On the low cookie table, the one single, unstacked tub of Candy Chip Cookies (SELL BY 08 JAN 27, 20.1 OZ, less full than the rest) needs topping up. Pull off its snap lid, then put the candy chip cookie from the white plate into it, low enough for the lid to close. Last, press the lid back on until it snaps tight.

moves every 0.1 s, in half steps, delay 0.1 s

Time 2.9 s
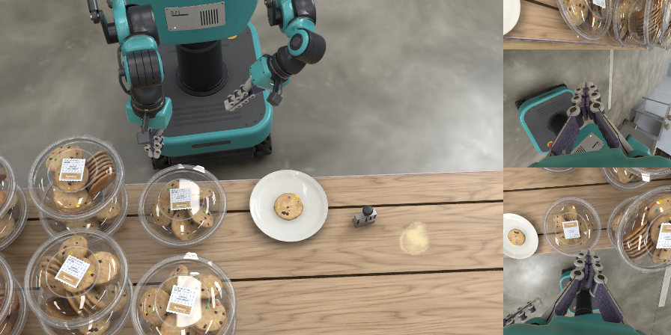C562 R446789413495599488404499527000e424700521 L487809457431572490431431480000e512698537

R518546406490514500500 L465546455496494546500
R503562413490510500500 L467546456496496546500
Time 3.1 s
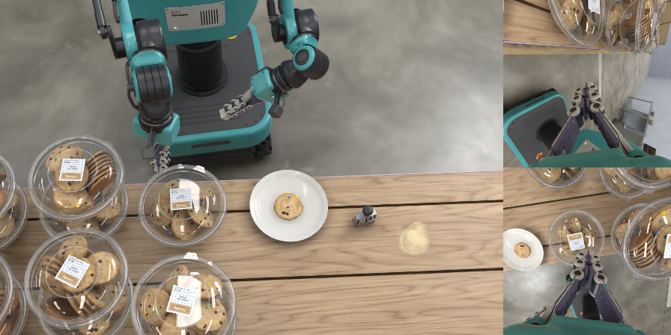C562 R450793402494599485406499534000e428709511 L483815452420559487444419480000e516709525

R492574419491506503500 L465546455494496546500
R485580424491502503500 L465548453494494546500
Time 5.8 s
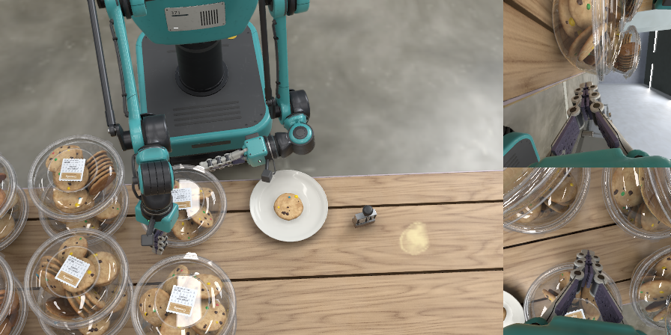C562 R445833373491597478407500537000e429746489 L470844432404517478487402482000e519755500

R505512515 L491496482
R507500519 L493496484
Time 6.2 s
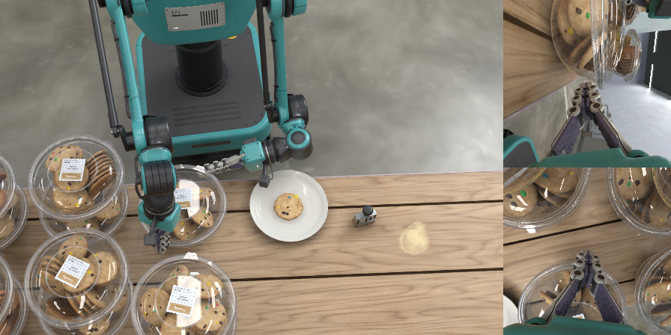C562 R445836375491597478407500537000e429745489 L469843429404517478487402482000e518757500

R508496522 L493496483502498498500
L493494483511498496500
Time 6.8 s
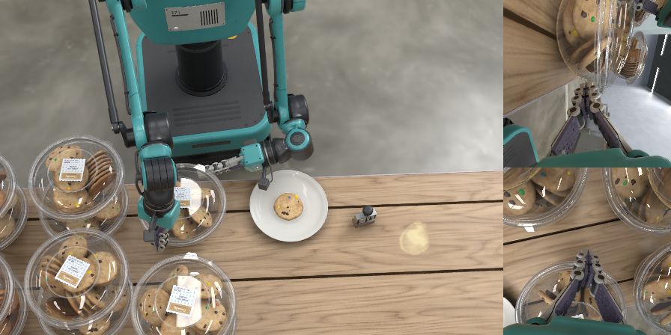C562 R445835376490596476407499537000e429742491 L469843428405525482481406471000e517754500

L491492484524496490500
L491492484517494495500
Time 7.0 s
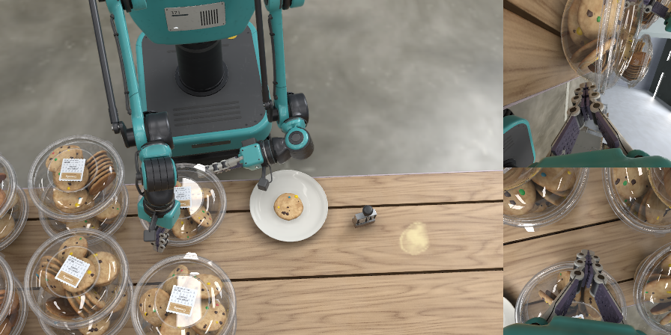C562 R445835376490596476407499537000e429742491 L469843428406531485477410462000e516750501

L491494484509494497500
hold
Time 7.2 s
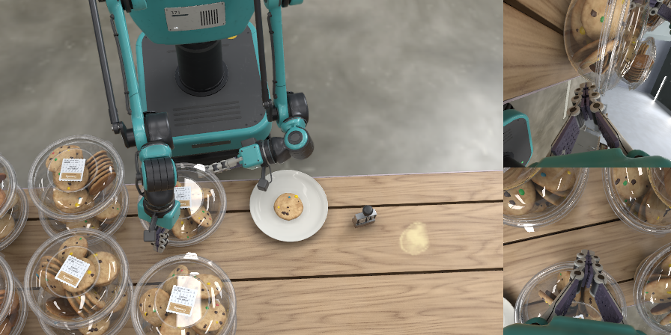C562 R445835376490596476407499537000e429742491 L469842428407532485476412459000e516749501

L490496486500496500500
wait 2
R510496512 L492496490500496500510
R505494507 L495496495500496500507
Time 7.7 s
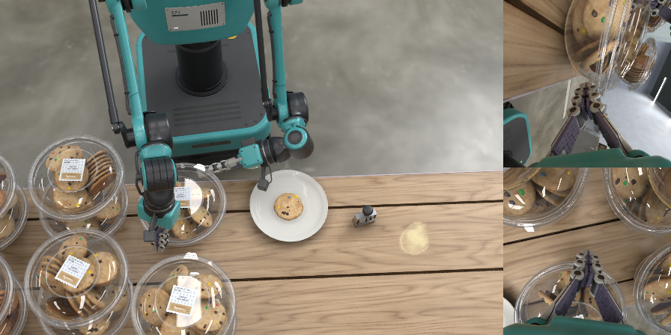C562 R445835376490596476407499537000e429742491 L469842428407532485476412458000e516749501

R502492502 L496496501
R498488500 L499496508498498502500
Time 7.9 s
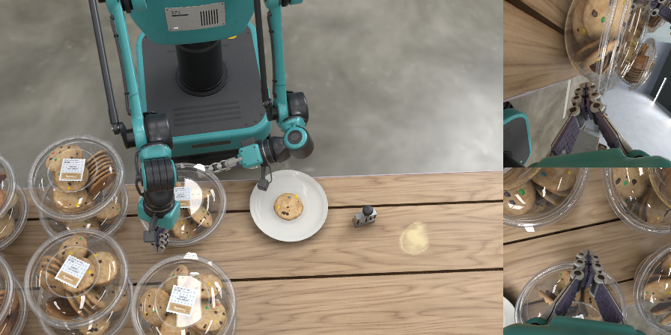C562 R445835376490597477407499537000e429743490 L469842428407532485476412458003e516749501

R498474500 L501498516489498504500
R498452502500500498500 L508500524476498510500
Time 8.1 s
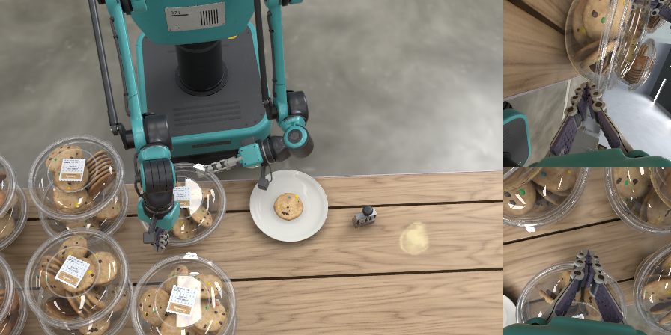C562 R445835376491597478407500537000e429744490 L469842428407532484477412458003e516749501

R504422515500498498500 L513502531465500514500
R509400530500496498500 L514500535460500517516
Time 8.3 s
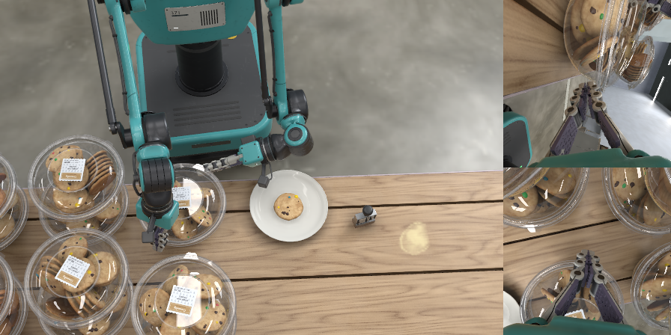C562 R445831376491597478407500537000e429740491 L470843431406528481480408466004e518750501

R514388547504488499500 L509492532460500519500
R514388559510478500500 L503484527460500521500
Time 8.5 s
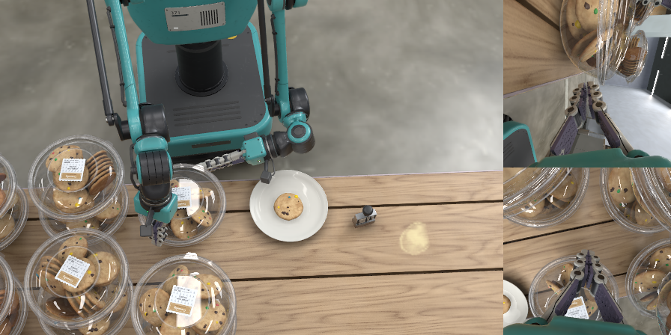C562 R445824377492597478407500536000e428737493 L470843433405522479484405474005e519752501

R515392568514468498500 L499476518464500522500
R514398573518462499500 L494472511470500521500
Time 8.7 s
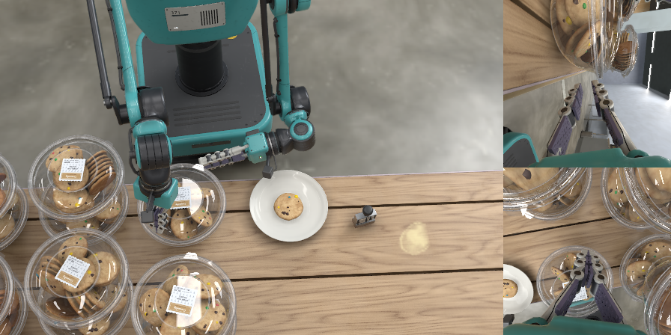C562 R447812383493598481404499529000e428725499 L471842436404511476491401488020e520757500

R513400575519460497500 L490476498479500515500
R513400575519460497500 L488484490488500508488
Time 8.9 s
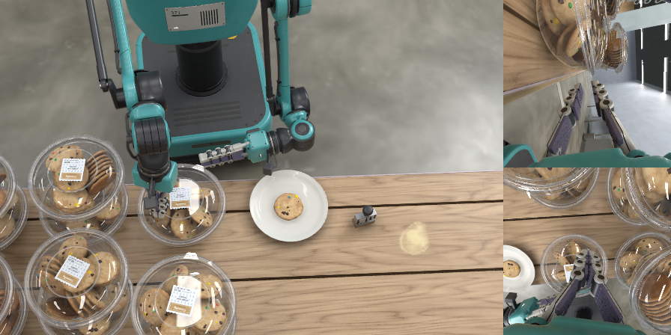C562 R448806388495599484402499521000e427722501 L471840436403505475496400495020e520758500

R511402575519460497500 L492492486
R512406571518460499500 L495496491500500502500
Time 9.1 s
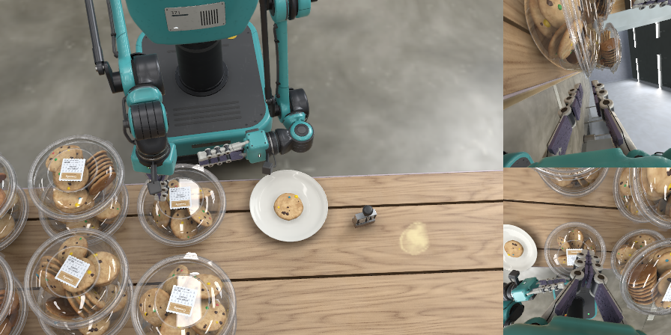C562 R449796396498600490400499506000e426714506 L469838435403501475499400500020e520760500

R510422559516468499500 L499496496
R509442544513476498500 L497496495
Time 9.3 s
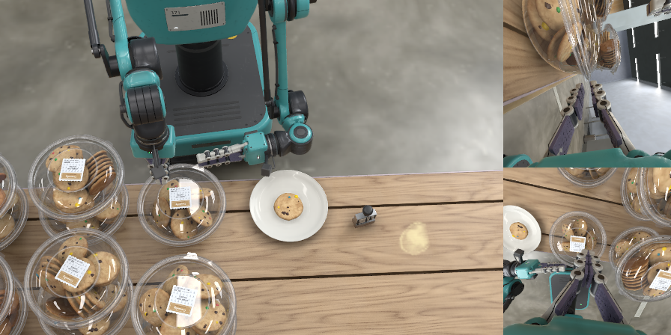C562 R450788402499600496400499494000e426711509 L469838434403500476500400500006e519760500

R503466527 L497496495
L497496495
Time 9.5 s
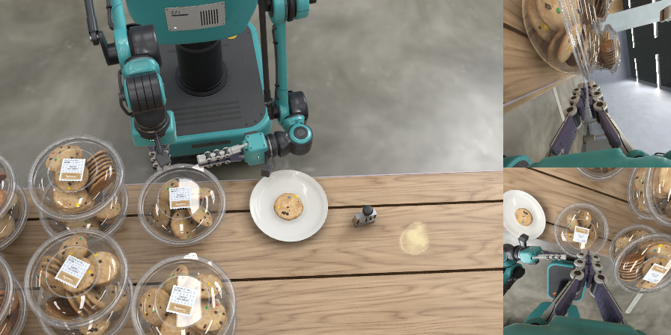C562 R451783405500600499401500487000e426710511 L469838434403500475500400500006e519760500

R499494506502498500500 L498496498
R500496502
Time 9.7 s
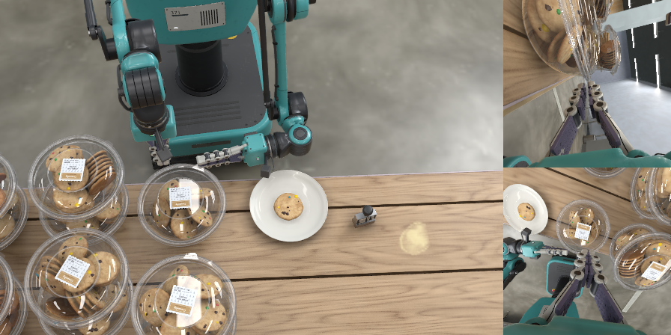C562 R451782406500600500401500486000e426709511 L469838434403500475500400500006e519760500

hold
hold
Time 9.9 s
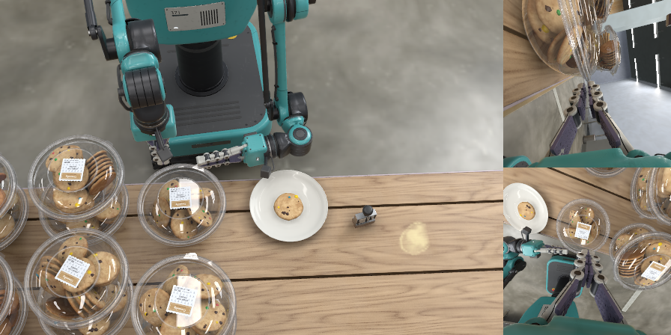C562 R451782406500600500401500486000e426710511 L469838433403500475500400500006e519760500

hold
L500496502500500500494
hold
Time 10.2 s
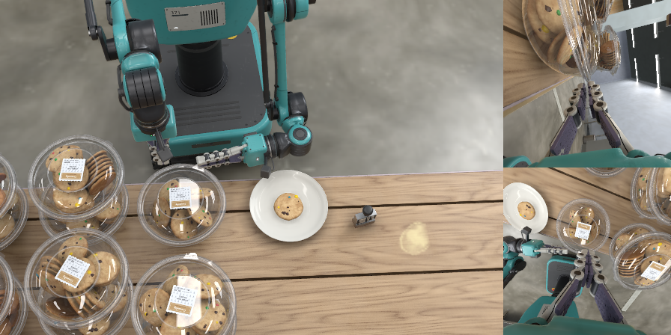C562 R451782406500600500401500486000e426710510 L469838433403500475500400500006e519760500

hold
hold
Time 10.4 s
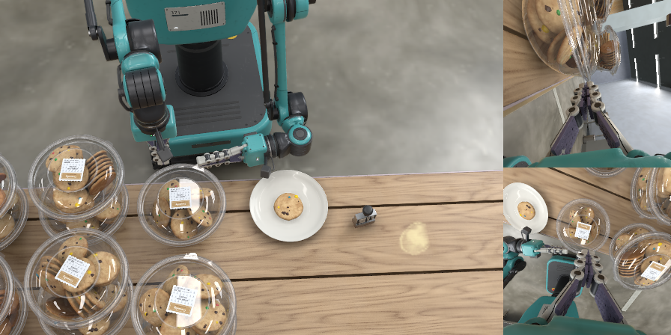C562 R451782406500600500401500486000e426710510 L469838433403500475500400500000e519760500

hold
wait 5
R516500503498496500540 L500484500496500501500
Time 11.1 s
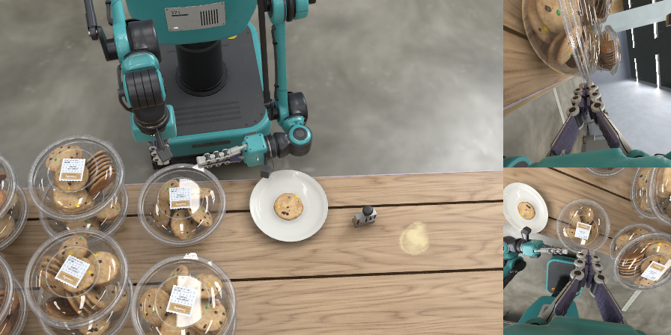C562 R451782406500600500401500486000e426710510 L469838433403500475500400500000e519760500

R532502504496492499540 L498470498491500503500
R548504506496488499540 L497456495489500504500
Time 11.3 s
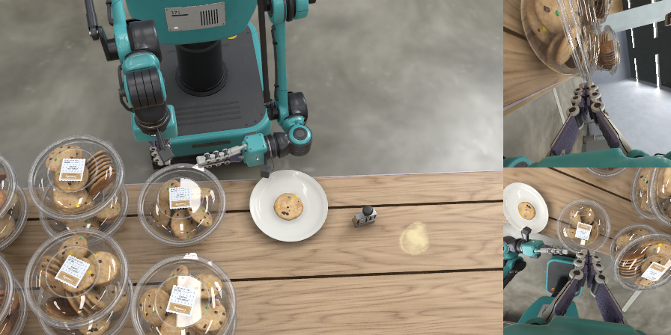C562 R452782406500600500401500485007e426710511 L469837433403499475500400501000e519760500

R552504505496486499540 L495448493487500506500
R554504505496486497540 L495438493487500506500
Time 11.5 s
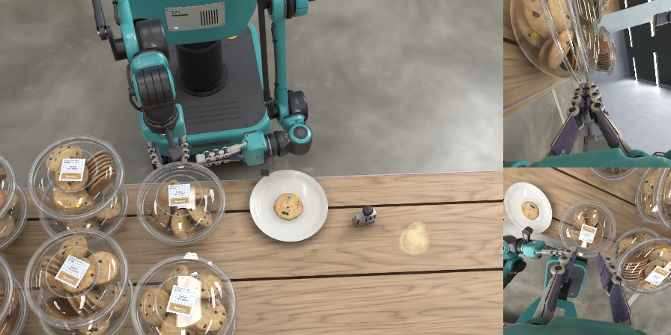C562 R458783407500600498402500480052e428710511 L469832433403497476502400505000e519757500

R554504505496486497540 L497432495489500504500
R554504505496486497524 L509426506491498505500
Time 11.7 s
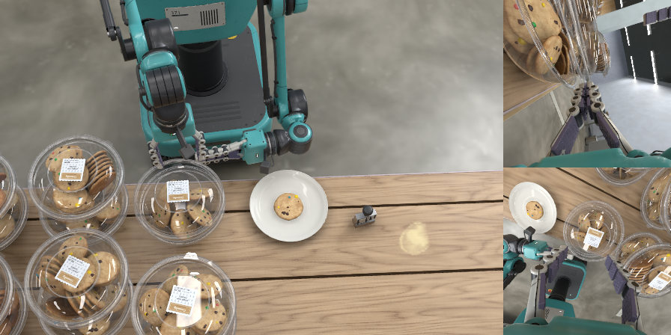C562 R461784407501600498403500477089e429710511 L468829432403495476503400508000e518755500

R556504506496486497500 L528428515493494503500
R556504506496486499500 L564442519496488501500
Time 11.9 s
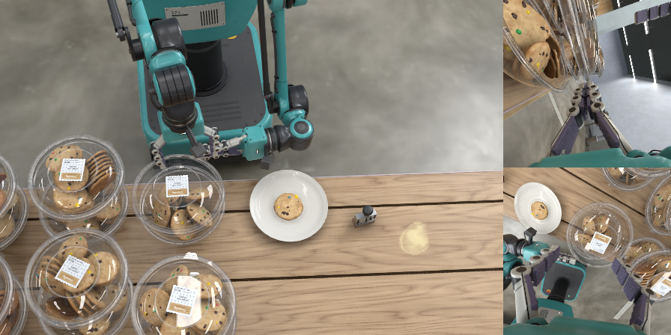C562 R466784407501600497404500473100e431710511 L469822432403494475504401510000e518751501

R556504506496486499500 L597460517498482502500
R556504506496486499500 L622478513500478502500
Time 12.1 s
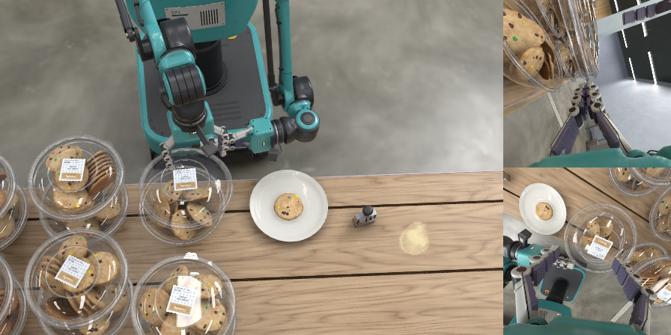C562 R471785407502600496405500469100e433711511 L475818434404493471503401512000e520745503

R554506503496486497500 L630488509500476502500
R554506505496486497500 L631492507500476500500
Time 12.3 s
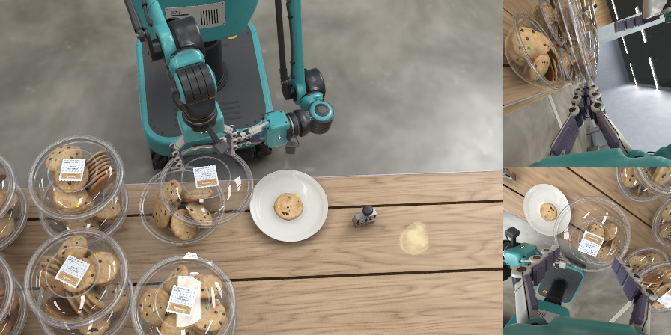C562 R477786408502600494407500464100e436713511 L488816435407493463503401512000e529743507

R552504505496486497500 L631494507500476500500
R554504507496486497500 L630494510500476500500
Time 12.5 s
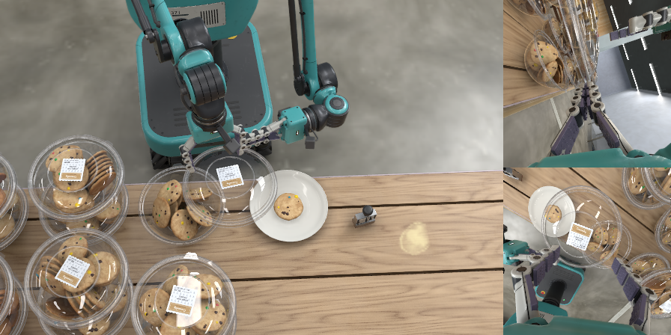C562 R482787408503600494408500460100e437713511 L500816435410493457502401512000e535742510

R554504505496486497500 L631494517500474500500
R554506505496486497500 L630494521500474500500
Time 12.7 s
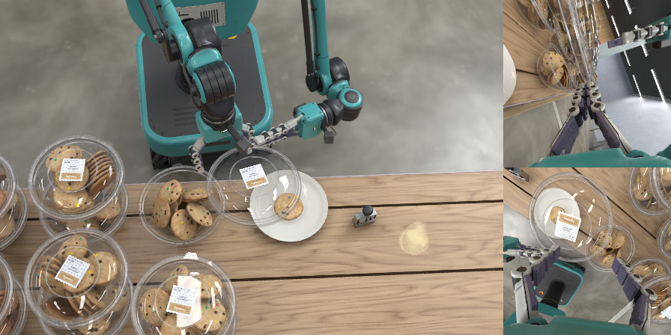C562 R486787408504600493410500456100e439714511 L511816436414493450501401512000e541742513

R554506505496486497500 L630496523500474500500
R552508505496486499500 L628496524500474500500
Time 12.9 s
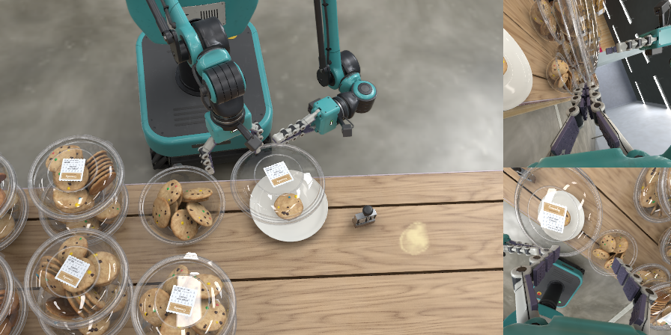C562 R491788409505600492412500452100e441716510 L523816438418493444501401512000e546742516

R550512505496488499500 L627496526498474500500
R548518504496488499500 L626496532498474500500
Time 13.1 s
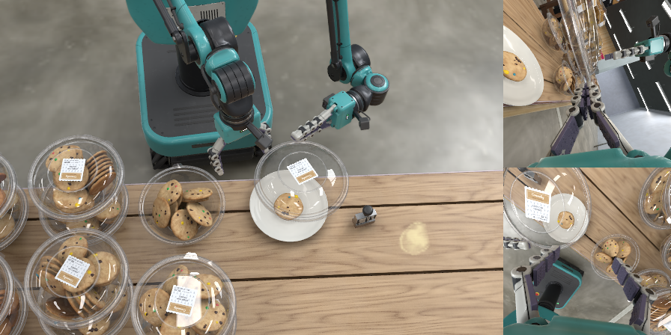C562 R495789409505600491414500450100e442716510 L531816440421493439500401512000e549742518

R546526504496490497500 L625496538500474500500
R552544505498492498500 L624496546500474500500
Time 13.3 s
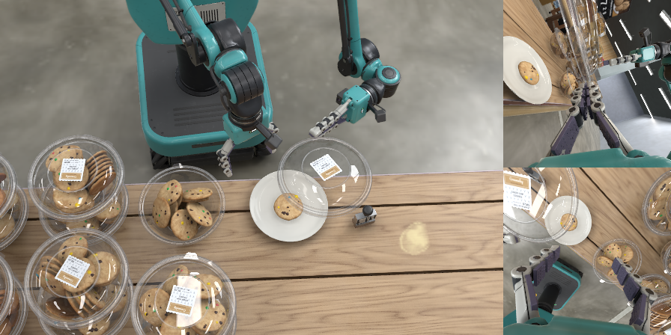C562 R499791409505599491415499447100e444718510 L542816443426492433499401512000e554742522

R556564506498492498500 L621496550500474500500
R558588506 L619496553500474500500
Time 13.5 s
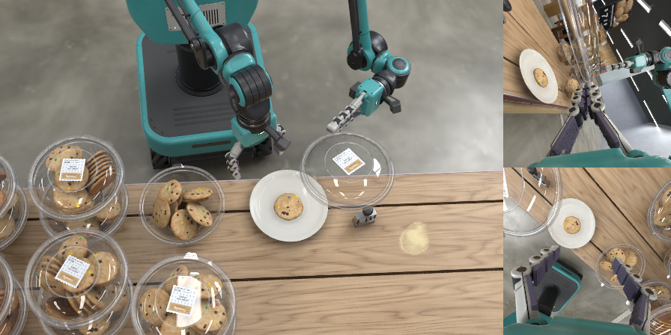C562 R504795409506599490417500445100e446720509 L553816446432493427498401512000e559742527

R556606506 L613496550500476500500
R552616505 L596496543500480500500
